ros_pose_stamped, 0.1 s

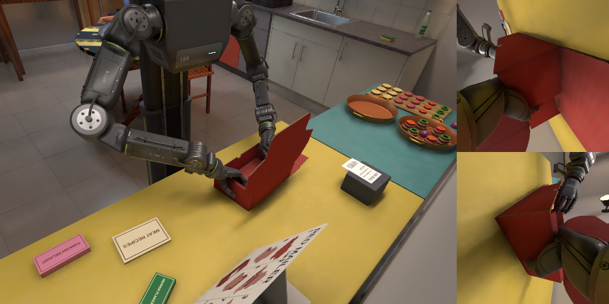R 463 -108 27, 57 3 -82, -8 100 -2, 7, tips 10 30 102, 18 50 103, 4 51 103, -10 51 101, -23 56 92. L 447 116 50, 89 8 -45, -8 100 3, 0, tips 12 -37 102, 19 -47 107, 8 -46 106, -8 -28 96, -23 -40 92. Base. Camera 915 -619 718, -56 57 -61, 66 74 8
right_pose: {position: {x: 0.4633, y: -0.1077, z: 0.0272}, orientation: {x: -0.042, y: 0.954, z: 0.004, w: 0.297}}
right_gripper: {position: 0.0072}
right_thumb: {thumb_x: 0.0104, thumb_y: 0.0305, thumb_z: 0.1019}
right_index: {index_x: 0.0182, index_y: 0.0500, index_z: 0.1031}
right_middle: {middle_x: 0.0038, middle_y: 0.0506, middle_z: 0.1025}
right_ring: {ring_x: -0.0102, ring_y: 0.0512, ring_z: 0.1008}
right_little: {little_x: -0.0230, little_y: 0.0562, little_z: 0.0920}
left_pose: {position: {x: 0.4468, y: 0.1156, z: 0.0500}, orientation: {x: -0.028, y: 0.851, z: 0.032, w: 0.523}}
left_gripper: {position: 0.0000}
left_thumb: {thumb_x: 0.0120, thumb_y: -0.0371, thumb_z: 0.1018}
left_index: {index_x: 0.0187, index_y: -0.0466, index_z: 0.1067}
left_middle: {middle_x: 0.0077, middle_y: -0.0456, middle_z: 0.1064}
left_ring: {ring_x: -0.0078, ring_y: -0.0277, ring_z: 0.0961}
left_little: {little_x: -0.0228, little_y: -0.0400, little_z: 0.0921}
base: {forward: 0.0000, left: 0.0000, turn_left: 0.000}

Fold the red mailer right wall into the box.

right_pose: {position: {x: 0.4626, y: -0.1052, z: 0.0182}, orientation: {x: -0.048, y: 0.953, z: 0.015, w: 0.300}}
right_gripper: {position: 0.0000}
right_thumb: {thumb_x: 0.0143, thumb_y: 0.0484, thumb_z: 0.0939}
right_index: {index_x: 0.0171, index_y: 0.0449, index_z: 0.1011}
right_middle: {middle_x: 0.0038, middle_y: 0.0516, middle_z: 0.1025}
right_ring: {ring_x: -0.0103, ring_y: 0.0528, ring_z: 0.1019}
right_little: {little_x: -0.0229, little_y: 0.0560, little_z: 0.0920}
left_pose: {position: {x: 0.4473, y: 0.1152, z: 0.0439}, orientation: {x: -0.030, y: 0.850, z: 0.036, w: 0.524}}
left_thumb: {thumb_x: 0.0173, thumb_y: -0.0629, thumb_z: 0.0856}
left_index: {index_x: 0.0154, index_y: -0.0217, index_z: 0.0942}
left_middle: {middle_x: 0.0040, middle_y: -0.0343, middle_z: 0.1002}
left_ring: {ring_x: -0.0094, ring_y: -0.0346, ring_z: 0.1004}
left_little: {little_x: -0.0226, little_y: -0.0399, little_z: 0.0921}
